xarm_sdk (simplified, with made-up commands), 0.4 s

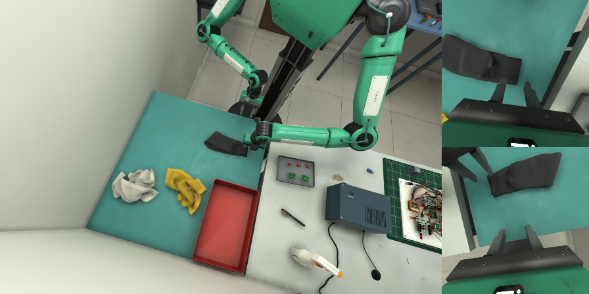R 373 44 110, 28 18 -94, 44 -90 -4, 45. L 489 179 69, 1 -9 -100, -55 83 -8, 39. Base. Camera 930 271 1020, -32 -19 -93, -69 71 10
right.set_servo_cartesian([372.8, 43.9, 109.7, -177.6, -19.1, 25.4])
right.set_gripper_position(345)
left.set_servo_cartesian([488.6, 178.5, 69.1, -175.6, -2.3, -146.6])
left.set_gripper_position(298)
base.move(0.0, 0.0, 0.0)

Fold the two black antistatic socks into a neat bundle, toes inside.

right.set_servo_cartesian([372.2, 44.4, 109.8, -177.7, -19.0, 25.4])
left.set_servo_cartesian([488.0, 175.1, 67.4, -175.2, -2.2, -146.5])
base.move(-0.1, 0.0, 0.0)
